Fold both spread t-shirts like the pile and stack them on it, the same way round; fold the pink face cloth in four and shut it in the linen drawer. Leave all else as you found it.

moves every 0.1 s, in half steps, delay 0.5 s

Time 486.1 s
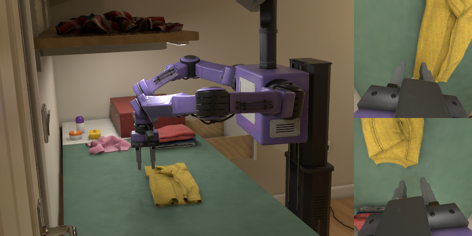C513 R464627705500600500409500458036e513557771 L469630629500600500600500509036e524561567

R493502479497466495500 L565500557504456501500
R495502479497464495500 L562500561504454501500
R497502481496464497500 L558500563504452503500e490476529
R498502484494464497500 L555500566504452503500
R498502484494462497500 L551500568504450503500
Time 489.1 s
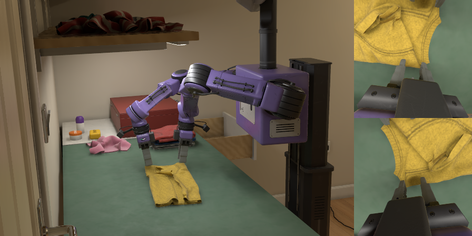C513 R466646693515599502512500401036e504572758 L500646697484599498488500599036e518552625

R497524506498502500500 L499524504e492534497
R495526507 L499526506e492538499
hold
L500510502
hold
L500502500500500500497
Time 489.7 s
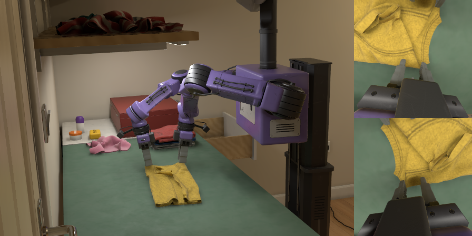C513 R466647693515599502512500401036e504572759 L500647697484599498488500599039e518553625

L500500500500500500508
R500502500
hold
hold
hold
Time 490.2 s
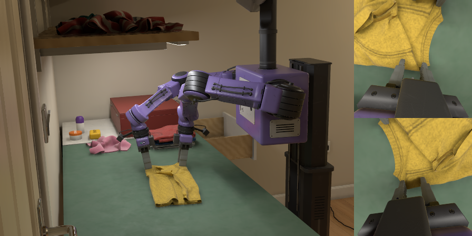C513 R466650694516599501512499401036e504574759 L500650698485599498488500599039e517557625

hold
R502502500 L500504500
R502504500 L500506500
R502506500 L500508500
R502508500 L498508500
R502508500 L498510500
R502508498 L498510500
R500506498 L498508500
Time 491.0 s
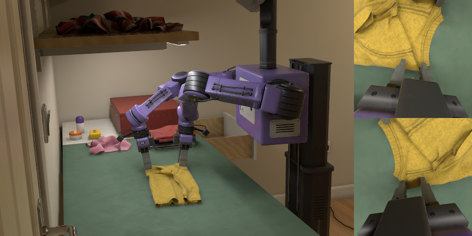C513 R466650694516599501512499401036e504574759 L500650698485599498488500599037e517557625

L498508498
R500504500
R500506500
L500504500
R500506500500500500495 L500506500500500500494
